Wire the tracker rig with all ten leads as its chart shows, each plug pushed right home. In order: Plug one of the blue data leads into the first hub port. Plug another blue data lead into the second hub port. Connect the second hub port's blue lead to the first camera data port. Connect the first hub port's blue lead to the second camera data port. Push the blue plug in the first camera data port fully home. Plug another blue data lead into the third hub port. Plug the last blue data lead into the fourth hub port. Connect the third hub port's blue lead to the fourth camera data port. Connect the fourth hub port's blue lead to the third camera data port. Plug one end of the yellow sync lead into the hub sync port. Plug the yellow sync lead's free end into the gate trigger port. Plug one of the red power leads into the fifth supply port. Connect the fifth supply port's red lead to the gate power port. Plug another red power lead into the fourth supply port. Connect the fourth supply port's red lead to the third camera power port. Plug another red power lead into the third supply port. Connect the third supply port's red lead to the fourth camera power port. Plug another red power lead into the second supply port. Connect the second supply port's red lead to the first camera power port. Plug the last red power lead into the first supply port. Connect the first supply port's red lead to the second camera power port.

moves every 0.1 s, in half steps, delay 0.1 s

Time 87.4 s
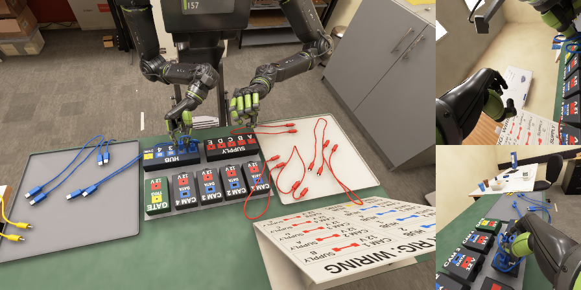C555 R477628343512567427402494480003t515534624i516560626m507545562r490543556l478542551e442625430 L523602338501534406570567525014t517473607i517433608m506457575r490460566l478461560e600601435

hold
R497498499
R496500498
hold
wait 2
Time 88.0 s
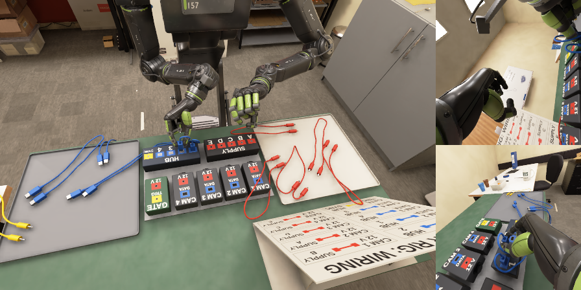C555 R477628342512567427402494479003t515534624i516560626m507545562r490543556l478542551e442625430 L523602338501534406570567525014t517473607i517433608m506457575r490460566l478461560e600601435

L502502496503500505500
L506504494505498511500
L508508505506494517500
L509512523509492523500
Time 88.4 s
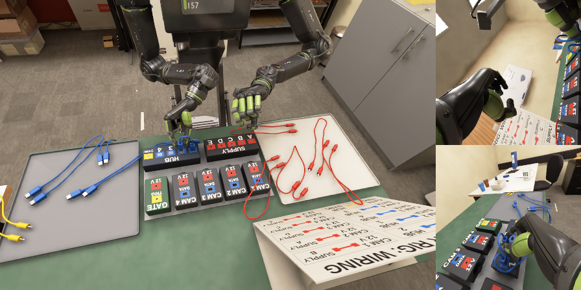C555 R477628342512567427402494479003t515534624i516560626m507545562r490543556l478542551e442625430 L524603337500536407565570528014t517473607i517433608m506457575r490460566l478461560e599602436

L504514549510488520500e496514543
L499512567507486515500e495514553
L496508561504488510500e492512547
L497504544500492504500e493508535
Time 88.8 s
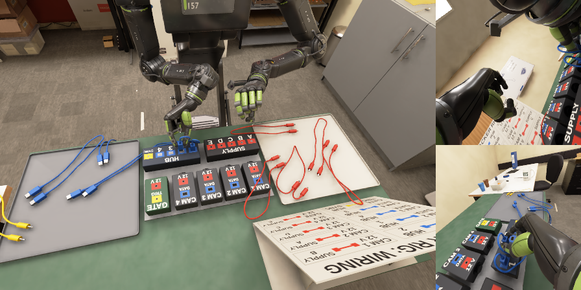C555 R477628342512567427402494479003t515534624i516560626m507545562r490543556l478542551e442625430 L525606348503542409552577537014t517473607i517433608m506457575r490460566l478461560e598605445

R497500499 L497502521
L497500507500498500500
hold
hold
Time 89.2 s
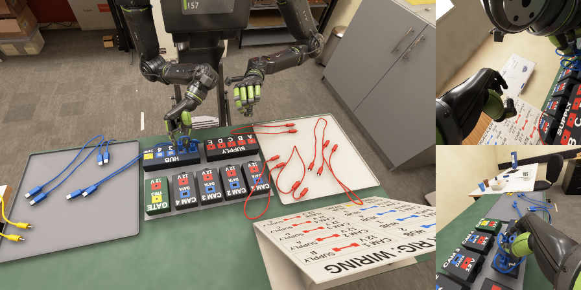C555 R477628342512567427402494479003t515534624i516560626m507545562r490543556l478542551e442625430 L524607352505542409550577539014t517473607i517433608m506457575r490460566l478461560e597606450

hold
hold
L499500498
hold
hold
L497498499
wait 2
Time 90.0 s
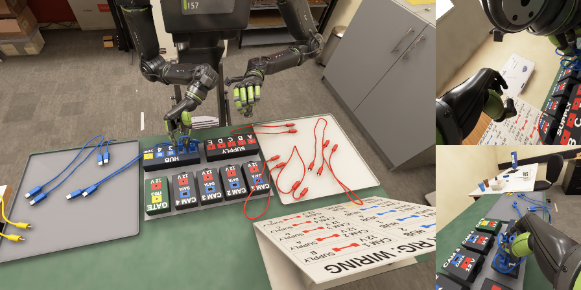C555 R477628342512567427402494479003t515534624i516560626m507545562r490543556l478542551e442625430 L524607352505542409550577539014t517473607i517433608m506457575r490460566l478461560e597607450

R501502502502502499500
R502506503505504497500
R502510503505504497500
R500512504506504499500
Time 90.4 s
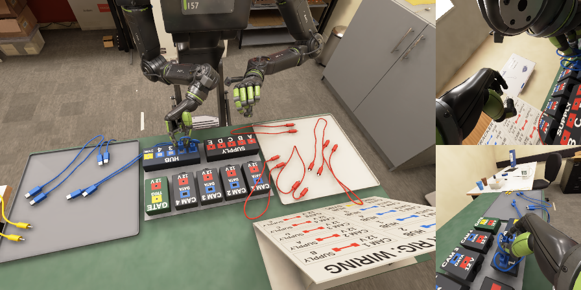C555 R477629343511569428402496481003t515534624i516560626m507545562r490543556l478542551e444625430 L524607352505542409550577539014t517473607i517433608m506457575r490460566l478461560e597607450

R499512503
R499510503501500502500
R498506501499500503500
R498506501
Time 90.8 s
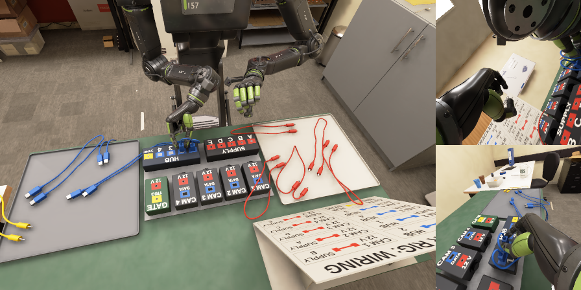C555 R477631343510570429402496482003t515534624i516560626m507545562r490543556l478542551e444625430 L524607352505542409550577539014t517473607i517433608m506457575r490460566l478461560e597607450

R500504500501500502500t501518494i503480493
Rt502521492i504477491
Rt502524491i505474489
Rt503527489i506472487
Rt504534484i507465482
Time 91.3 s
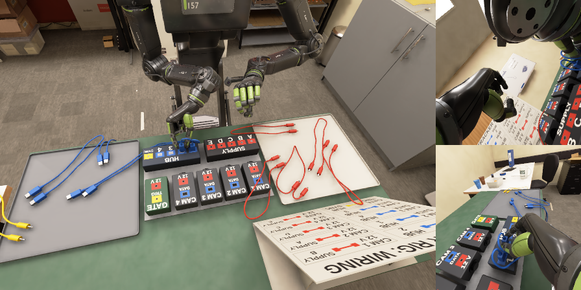C555 R477632343509570429402495482003t515535624i516559626m507545562r490543556l478542551e444625430 L524607352505542409550577539014t517473607i517433608m506457575r490460566l478461560e597607450

R498504501t505539479i509460476
R498506501501500502500t505540478
R498510501500500504500i509460475
R498514501501500506500i509459475
R498514501501500506500
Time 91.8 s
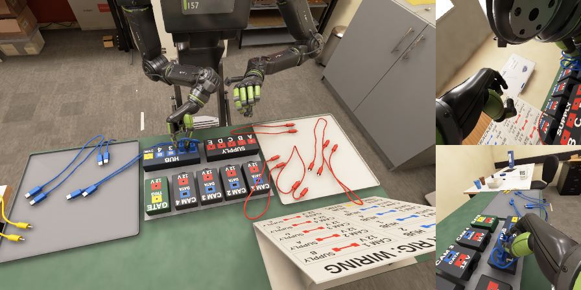C555 R477632344508570429402493483002t516536624i516559626m507545562r490543556l478542551e444625430 L524607352505542409550577539014t517473607i517433608m506457575r490460566l478461560e597607450

R498518501503500508500
R498520501503500508500
R498522501503500508500
R498524501
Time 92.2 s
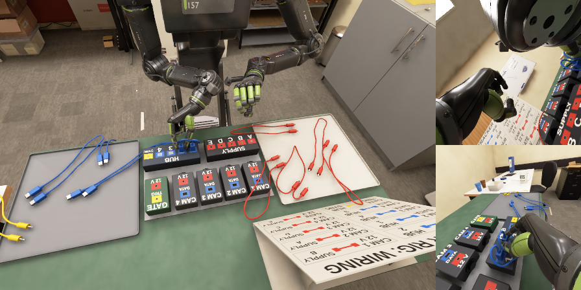C555 R477634344504570428402488483001t518537623i516561626m507545562r490543556l478542551e444625430 L524607352505542409550577539014t517473607i517433608m506457575r490460566l478461560e597607450

R496522500505500504500
R496520500
hold
hold
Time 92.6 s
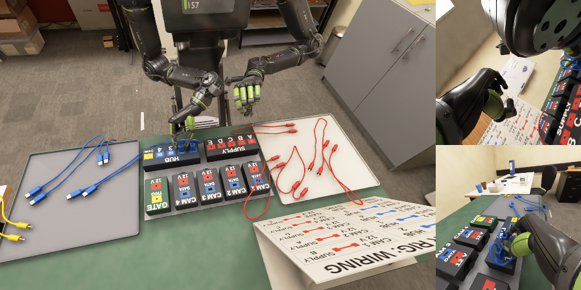C555 R478634344503569428403485482000t520539623i516562627m507545562r490543556l478542551e444625430 L524607352505542409550577539014t517473607i517433608m506457575r490460566l478461560e597607450

R496516500t500532483i508459477m500499501r500500501l500500501
R497510499503500501500t497516493i504475489m500498504r500500503
R497504499502500499500t495497500i500495497m500500506r500496506l501498505
R497500499501500494500t495490502i499503499m500499507r500496506l501497507
R498496497502500492500t494490502m499500506r500498506
